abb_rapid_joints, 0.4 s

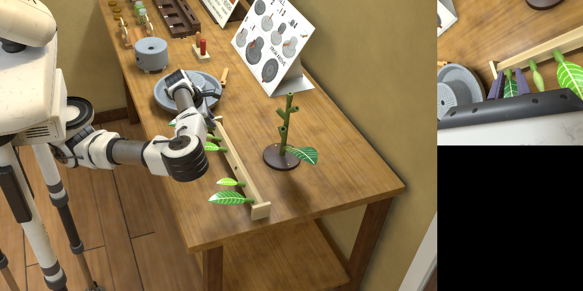R joints 45 106 -86 136 -106 72 102, 647 181 92, 47 19 -86, -2 -97 -23, 24. Torso joints 548. Base. Camera 416 -1002 1088, 16 72 -68, 98 -21 1
MoveAbsJ [45.0,106.0,-85.8,135.7,-105.6,71.6,101.6], vmax, fine, tool0;
g_MoveTo 23.5;
Set_torso [547.5];
Set_base [0.0,0.0,0.0];

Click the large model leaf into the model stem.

MoveAbsJ [43.1,105.7,-87.8,135.2,-107.6,71.8,102.9], vmax, fine, tool0;
Set_base [0.0,-0.1,0.0];
